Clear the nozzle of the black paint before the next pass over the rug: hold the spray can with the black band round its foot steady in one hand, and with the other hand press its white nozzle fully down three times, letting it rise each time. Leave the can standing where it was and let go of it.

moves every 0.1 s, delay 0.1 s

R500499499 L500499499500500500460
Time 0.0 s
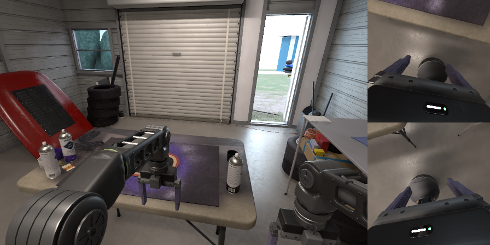C523 R571633330500600500598500481110e580554246 L479633377500600500598500481110e459559295

R500500505502499500500 L504498502503501499460
R501501514506498501500 L511496508507502496460
R502502524510496501500 L519494513510504494500
R502503532513495501500 L524492517513505492500
R502503536515494502500 L527491520516505491460
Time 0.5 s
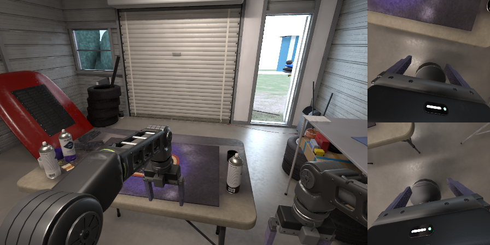C523 R572634338499599511599503486110e580554247 L486632382506599511597496476099e458558294

R502502536516494502500 L527490520517505491460
R502502536516494502500 L528490520516506491460
R501503536516494502500 L528489520516506491460
R501503536516494502500 L528489521516505491460
R501502536516494501500 L528489520516505491460
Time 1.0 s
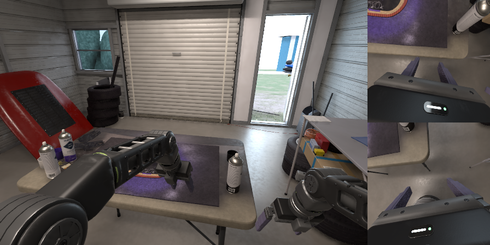C523 R573636359492592537600509499110e581555250 L501627394525589538593489464054e455556289

R501501536516494501500 L527489519517506491460
R501501536516494502500 L527489519517506490460
R500502536516494502500 L528489519516506490500
R500502536516494502500 L528489520516506491500
R499501535516494502500 L527489519516506491500
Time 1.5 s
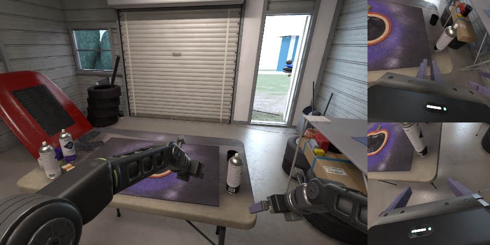C523 R573637379483578560599510514110e584558256 L517621405543569558586487451009e453556290

R499501535516494502500 L527489519517505490500
R499501533515495502500 L525490518516505491500
R499501531514495502500 L523490516514505492500
R498501529513495502500 L523490515514505492500
R498501529513495502500 L523490515514505492500
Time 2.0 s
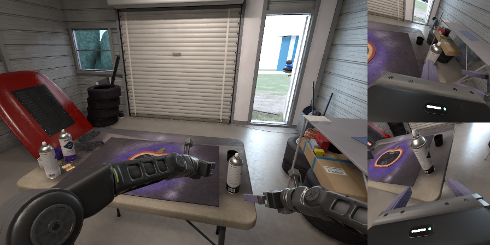C523 R573639397474559576596509526110e593566266 L531616415558544569579490439000e448562299

R496501530514495502500 L522489516514505492500
R495501531515494502500 L523488517515505491500
R495501532515494502500 L524488518516506490500
R495501529514495502500 L521489517515505490500
R494500524513496502500 L516491515513504492500
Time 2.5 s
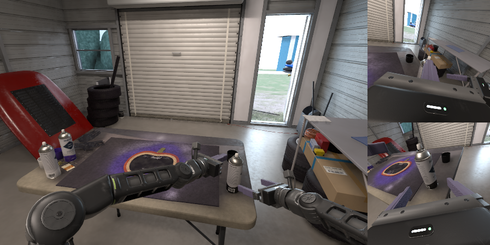C523 R571640414464538585593504538110e609588275 L545612424570516570571496430000e436583318

R494500517510497502500 L512493511511503494500
R496500512507498501500 L508496508508502495500
R497499506504498500500 L504498504
R498499501
L499498498501501499500
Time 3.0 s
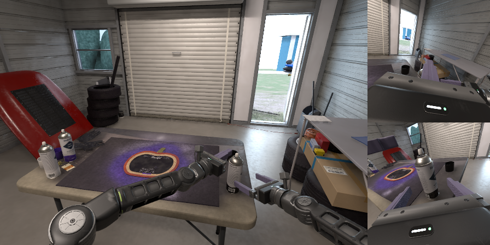C523 R569641422459527587590500543110e614606281 L550610429573501568568500427000e435603328

hold
hold
hold
hold
R499499498 L500498498
R499498498 L500498497
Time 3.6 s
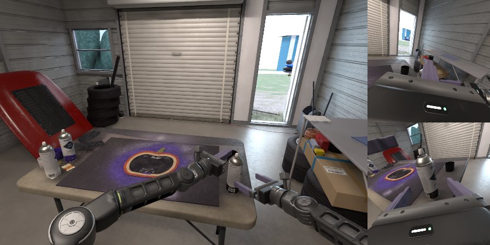C523 R569641422459526587590500543110e614606281 L550610429573500568568500427000e434605328

hold
hold
hold
R492503514 L504499504
R484507530 L509499508
R480509537 L514501513
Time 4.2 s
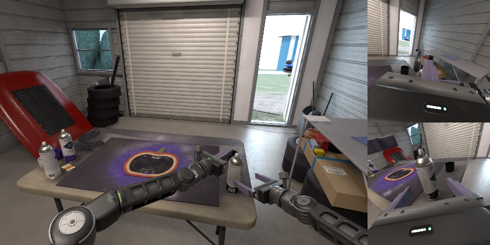C523 R568641424459526587590500543110e613607284 L551609430573500568568500427000e436605329

R482508535 L516500515
R485507529 L517500515
R488506523501501500476 L517501514
R491504516 L515502512
R494502511500501500460 L512504510
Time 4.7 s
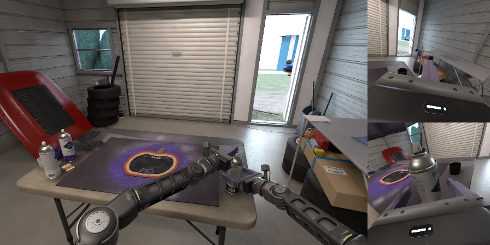C523 R559646441459526587590500543110e599614299 L560610438574500568568500426000e449609332

R497500505500500500460 L507505506
R498499501500500500460 L504505503
R500499499500501500460 L501502501
R499499499500500500460
R500499499500500500460
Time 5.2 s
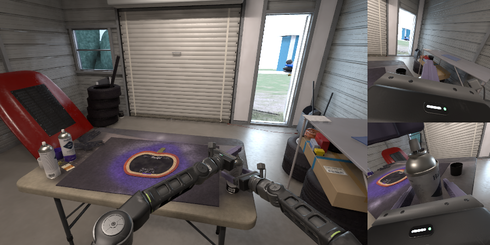C523 R557647445459526587591500542084e596616302 L564613441574500568568500426000e455613333

R499499499500500500460
R499499498500500500460
R499499498500500500490
R499499499500500500490
R499499499500500500490
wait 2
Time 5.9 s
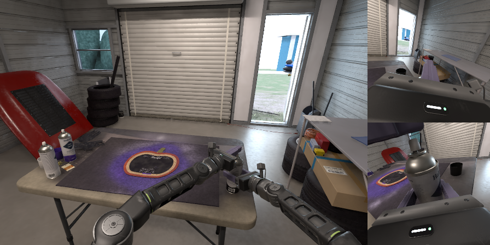C523 R557647445459526587591500542067e595616302 L564613441573500568568500427000e455613333

L499504499
L499509499
L499512499
L499512499
L499516499
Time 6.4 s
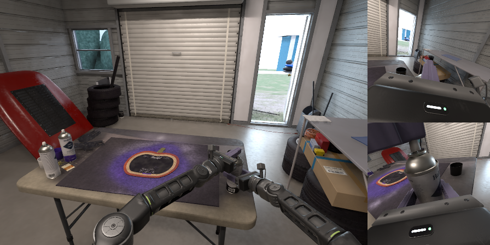C523 R557647445459526587591500542067e595616302 L564616442573499568568500427000e455616334

L500518499
hold
L500519499
hold
hold
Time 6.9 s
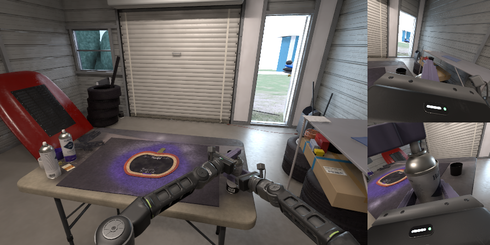C523 R558647446459526587591500542067e595617303 L564616442573497568568500427000e456619335

L500508499
L500499499
L500493499
L500493499
L499499498
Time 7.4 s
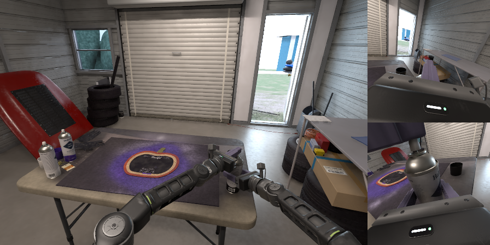C523 R557646445459526587591500542067e595616302 L564614442573499568568500427000e456615334

L499510498
L499514499
L499515499
L499514499
L499513500
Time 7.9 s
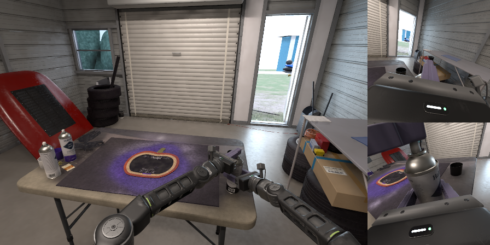C523 R557647445459526587591500542067e595616303 L564616442573498568568500427000e455618334

L499506500
L499498500
L499493499
L499493499
L499499499
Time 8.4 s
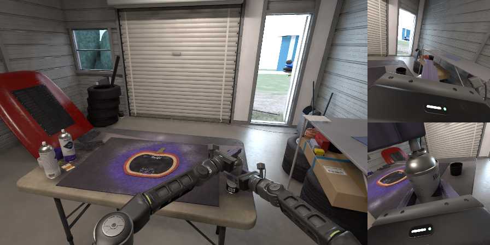C523 R557646445459526587591500542067e595616302 L564614442573500568568500427000e455615334

L499510499
L499514499
L499515499
L499514499
hold
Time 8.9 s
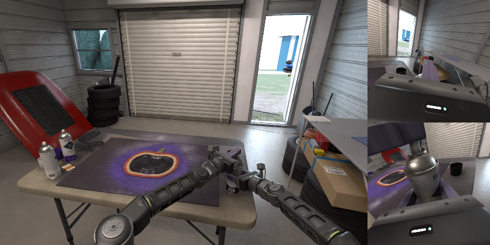C523 R557647445459526587591500542067e595616303 L564616442573498568568500427000e455618334

hold
L500506499
L500499499
L500491499
R499499499500500500522 L498488497
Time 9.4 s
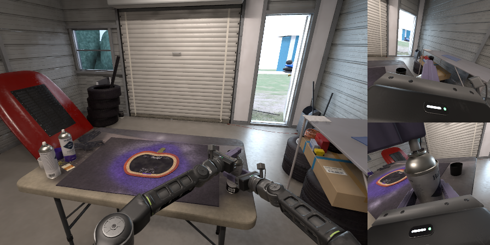C523 R557647445459526587591500542067e595616302 L564615442573499568568500427000e456616334

L491483490
R499499498501500500533 L482485483
L475487478
R500499499500500500537 L471489473e461485491
L470491471e459488488
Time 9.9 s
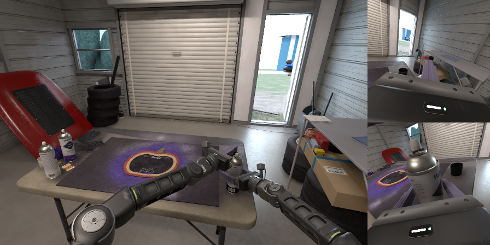C523 R557647445459526588591500542087e596616302 L556608434573500568568500427000e445606331

L470494471e462489486
R500499498 L473495473e466492485
R502498495 L475496476e470495486
R506495485 L481497481e478497489
R512491474 L487497486e484500492
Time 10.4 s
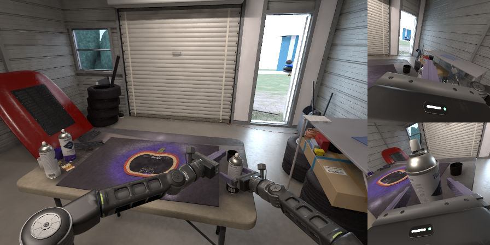C523 R558646443459526587591500542110e597616301 L541606420573500568568500427000e425600323

R518488463 L494497491e492503497
R520486455
R521486452
R521485454
R517488462
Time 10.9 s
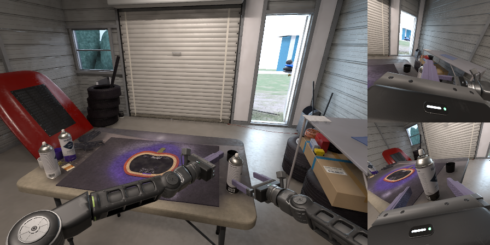C523 R568640422460526588591500542110e613607283 L538606418573500568568500427000e421600320

R511491472
R505495486 L499500500
R501497495
hold
hold
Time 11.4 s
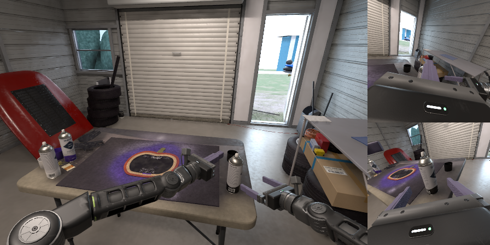C523 R573637412459526588591500542110e619603271 L538606418573500568568500427000e421600321

hold
hold
hold
hold
hold
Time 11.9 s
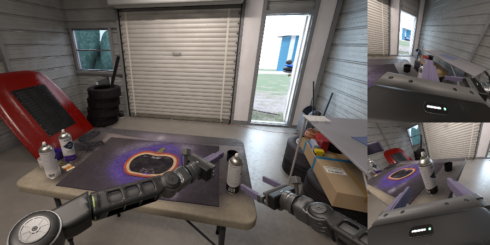C523 R573637412459526587591500542110e619603271 L538606418573500568568500427000e421600321

hold
hold
hold
hold
hold
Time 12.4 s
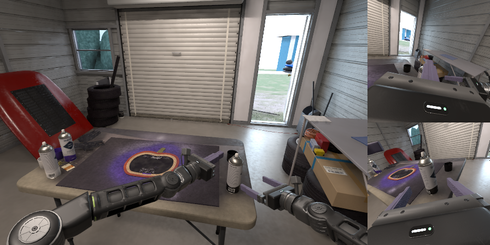C523 R573637412459526587591500542110e619603271 L538606418573500568568500427000e421600321

done
